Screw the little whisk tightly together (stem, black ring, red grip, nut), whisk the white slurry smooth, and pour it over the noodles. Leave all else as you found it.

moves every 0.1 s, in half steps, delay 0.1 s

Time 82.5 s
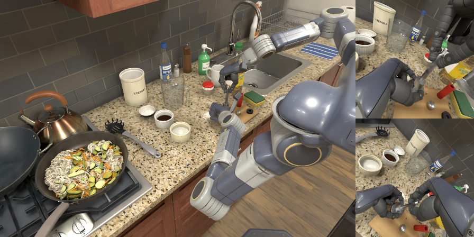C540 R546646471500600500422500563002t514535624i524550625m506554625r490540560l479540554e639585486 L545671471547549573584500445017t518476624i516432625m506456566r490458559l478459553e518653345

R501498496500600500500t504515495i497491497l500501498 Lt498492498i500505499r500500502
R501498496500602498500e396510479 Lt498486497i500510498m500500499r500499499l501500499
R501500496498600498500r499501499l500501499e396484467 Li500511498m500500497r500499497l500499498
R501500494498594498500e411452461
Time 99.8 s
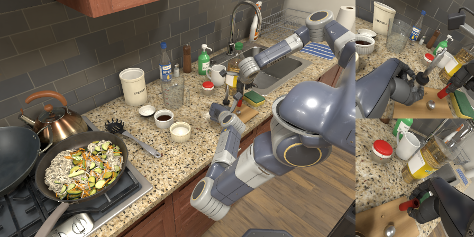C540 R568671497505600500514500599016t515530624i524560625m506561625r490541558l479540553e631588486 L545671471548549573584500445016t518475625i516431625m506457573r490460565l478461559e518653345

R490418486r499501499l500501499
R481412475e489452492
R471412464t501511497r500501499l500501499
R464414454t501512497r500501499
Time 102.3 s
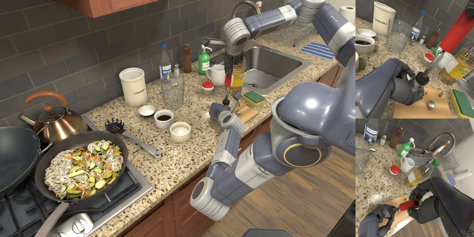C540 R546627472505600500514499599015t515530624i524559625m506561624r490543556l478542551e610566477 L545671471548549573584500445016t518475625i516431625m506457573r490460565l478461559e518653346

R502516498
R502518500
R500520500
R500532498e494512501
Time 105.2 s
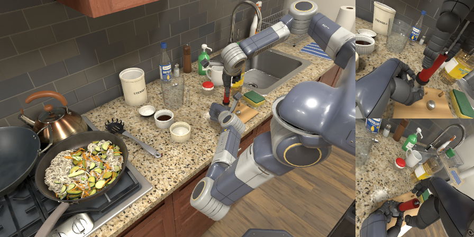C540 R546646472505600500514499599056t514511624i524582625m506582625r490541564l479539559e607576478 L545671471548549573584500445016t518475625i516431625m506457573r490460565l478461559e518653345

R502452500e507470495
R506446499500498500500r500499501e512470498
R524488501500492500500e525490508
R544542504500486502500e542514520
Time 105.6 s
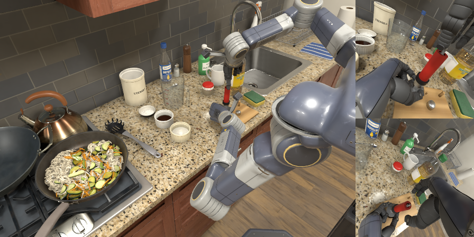C540 R547637472505600500513499599056t514511624i524582625m506582626r490540566l478539559e609571478 L545671471548549573584500445016t518475625i516431625m506457573r490460565l478461559e518653346

R551572509500482502500e545528523
R549580513500482500500e542532520
R540582518500484500500e538534518
R531580523500486502500e536534515
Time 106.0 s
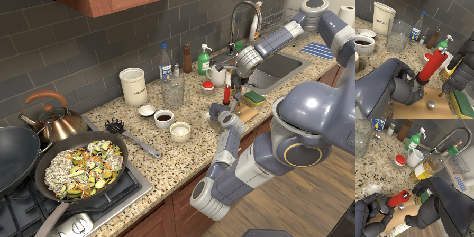C540 R557653475504600501500499600056t514511624i524582625m506582626r490540566l478539559e618575482 L545671471547549573584500445016t518475625i516431625m506457573r490460565l478461559e518653345

R525574522500486502500e533534513
R521566521500488500500e525530510
R518554517500492500500e517524506
R512546512500494500500e508522503
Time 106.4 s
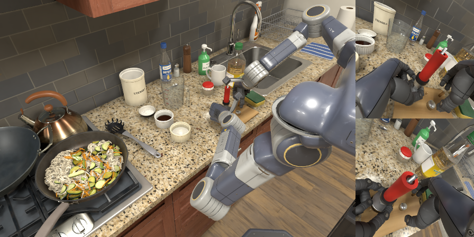C540 R563668480504600501490500600056t514511624i524582625m506582626r490540566l478539559e625583485 L545671471547549573584500445016t518475625i516431625m506457573r490460565l478461559e518653346

R507536507
R502524502
R500512498
R500504498
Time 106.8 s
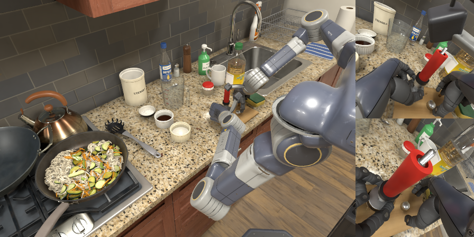C540 R564676481504600501488500599056t514511624i524582625m506582626r490540566l478539559e626587485 L545671471547549573584500445016t518475625i516431625m506457573r490460565l478461559e518653345

hold
hold
R500514500t501505501i500496501m500495500
R502528500t501513501i500488501m500488500
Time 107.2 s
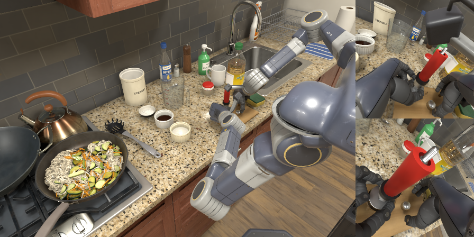C540 R564676481504600501488500599056t514511624i523582625m506582626r490540566l478539559e626588485 L545671471547549573584500445016t518475625i516431625m506457573r490460565l478461559e518653345

R502532500i500488500m500488500
R500530500t500511500i500487500m500487500e492516499
R500522498t500511500i500486500m500487500
R500514498t500511500i500494500m500494500
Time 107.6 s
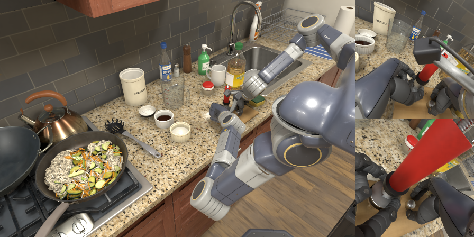C540 R564683481504600501488500599027t515525625i524567626m506567626r490540566l478539559e625592485 L545671471547549573584500445016t518475625i516431625m506457573r490460565l478461559e518653345

Rt500502499i500494499m500494499
Rt501507497i499494498m500496498l501500499
Rt502515495i498490497m500493497r500500497l501500497
R500502500t502518495
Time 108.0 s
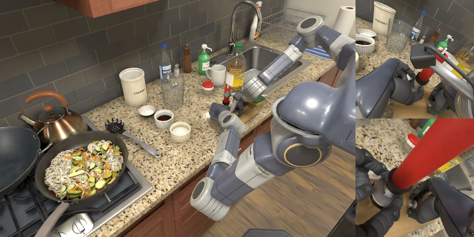C540 R564684481504600501488500599018t515528624i524562626m506561625r490540566l479539559e624593485 L545671471547549573584500445016t518475625i516431625m506457573r490460565l478461559e518653345

Ri499490497m500494497r500500497l501500497
Rr500500497l501500498
Rt503519494i498489496m500493497r500500497l500500498
Rt502517495i498491497m500494498r500500497l500500498
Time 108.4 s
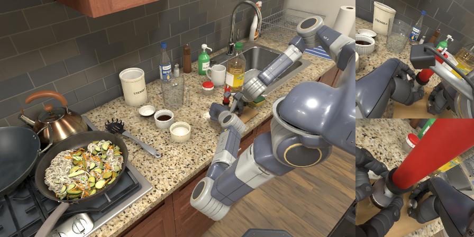C540 R564685481504600501488500599017t515529624i524561626m506560625r490540561l479539555e624593485 L545671471547549573584500445016t518475625i516431625m506457573r490460565l478461559e518653346

Rt503518495i498490497r500500497l500500498
Rt503517495i499491497l500501498e518524503
Rt503519494i498490497m499493497r500501498l500501498e536558501
R502500498t503521493i498488496m499492496e543568498
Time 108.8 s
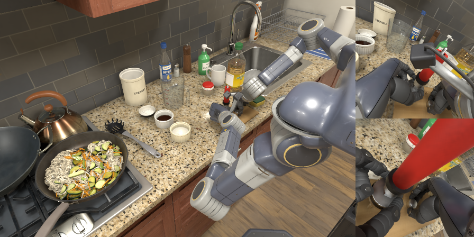C540 R564685481504600501488500599017t515529624i524561626m507560625r491540558l479540553e626595485 L545671471548549573584500445016t518475625i516431625m506457573r490460565l478461559e518653346

Rt503523492i497487495m499491496l500501499e538570491
Rt503520494i498488496m500493497r499501499l500501499e534572487
Rt503516496i498490497m500495498e531570482
Rt503517495m500494498r499501499l500501499e529568478
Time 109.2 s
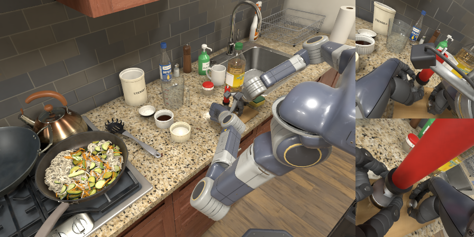C540 R564685481504600501488500599016t515529624i524562626m506560625r490541557l478541551e634611484 L545671471547549573584500445016t518475625i516431625m506457573r490460565l478461559e518653345

R500484500500498500500i498489497r500502499e520540485
R500460500t502517495
R495440503502482500500t502516495
R491432507500458500500i498489496
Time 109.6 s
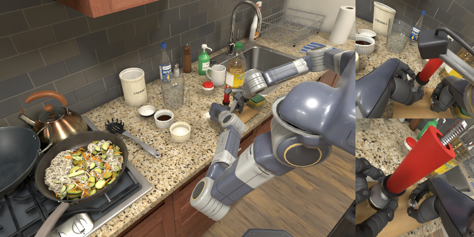C540 R564679481504600501486500599017t515529624i524562626m506560625r490543556l478542551e639619481 L545671471547549573584500445016t518475625i516431625m506457573r490460565l478461559e518653346

R487436508500444500500e546440517
R487446504500438500500e549444511
R488456496500434500500t502517495e550450505
R487468490500434500500t502519494i498488496m500493497e548460501
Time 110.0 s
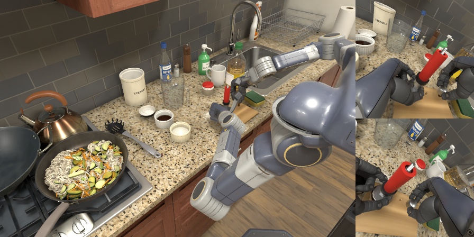C540 R561666483503600502445500584017t515529624i524562626m506560625r490543556l478542551e647608484 L545671471547549573584500445016t518475625i516431625m506457573r490460565l478461559e518653345

R488474488500434500500t503522493i498487496m500492497e541462498
R488474488500434500500t503523492i498486495m500491496e535456499
R488476484498434500500e527460498
R488476482498434500500i497486495e516462498
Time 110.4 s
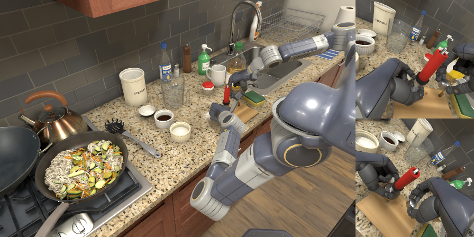C540 R558660480502600504412500547016t515529624i525561626m507560625r490543556l478542551e656598484 L545671471547549573584501445016t518475625i516431625m506457573r490460565l478461559e518653346

R492472485500436500500m499491496
R496468487500436500500
R504458499500436500500
R515450508500436502500t503518494i498488496m500493497
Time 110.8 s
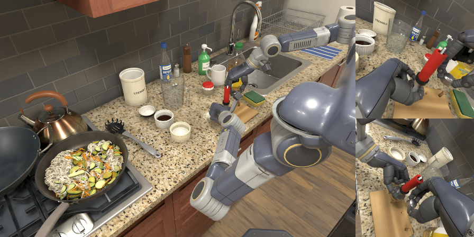C540 R557653478501600504400501500016t515530624i524561626m506560625r490543556l478542551e659591483 L545671471547549573584500445016t518475625i516431625m506457573r490460565l478461559e518653346

R520446513498434500500t503517495i498489496m500494497
R518446513498432500500
R506450503500432500500t503520494i497488496m499493497e460508510
R489456492500434500500t503522493i497486495m499492497e437494515
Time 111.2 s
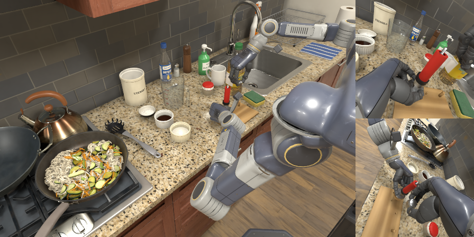C540 R560641481498600503412500452017t516529624i524562626m507560625r490543556l478542551e659595483 L546671471547549573584501445016t518475625i516431625m506457573r490460565l478461559e518653346

R474460484500434500500t503523492e419484517
R469464479500436500500
R465472475500440498500t502516495i498489496m500495498
R465486473502446498500
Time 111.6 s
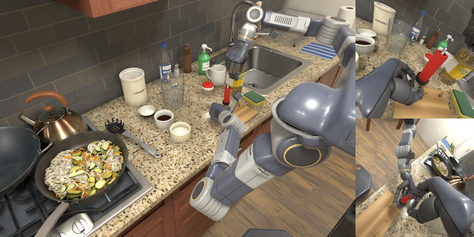C540 R555633478496600501446499416016t516530624i524562626m506560625r490543556l478542551e644593486 L545671471547549573584500445016t518475625i516431625m506457573r490460565l478461559e517653346

R467498473502456500500e424494497
R469508475500466500500e438498493
R478514481500478500500e458502494
R491520491500490500500
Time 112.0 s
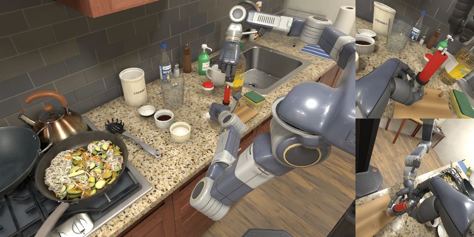C540 R547633472496600501474500403017t516529624i524562626m506560625r490543556l478542551e627592486 L545671471547549573584500445016t518475625i516431625m506457573r490460565l478461559e518653346

R498516498500496500500
hold
R502500498
hold
